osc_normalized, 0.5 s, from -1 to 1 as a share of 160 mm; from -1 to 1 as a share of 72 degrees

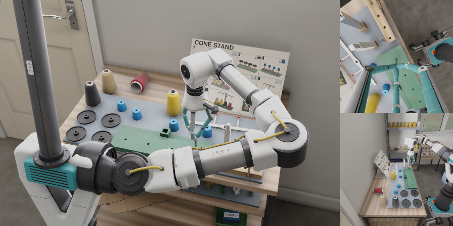R 438 -286 127, 0 -1 -100, -50 87 -1, 1, tips 0 -6 200, 6 4 199, -7 4 199. Base. Camera -488 -485 1103, 70 22 -68, 26 -96 -4

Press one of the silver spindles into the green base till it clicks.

[-0.005, -0.007, -0.111, 0.000, 0.000, 0.000, 0.57, 0.000, 0.165, -0.089, -0.213, -0.123, -0.128, 0.210, -0.119, -0.128, 0.000, 0.000, 0.000]
